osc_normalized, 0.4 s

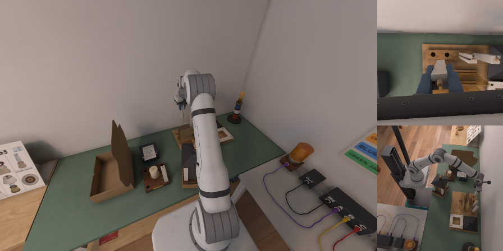R 743 -144 268, 26 2 -97, 10 -100 0, 21. Base. Camera 1 117 799, 68 -29 -67, -39 -92 0

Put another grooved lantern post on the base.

[-0.266, 0.389, 0.259, 0.001, 0.000, 0.389, 1.00, 0.000, 0.000, 0.000]
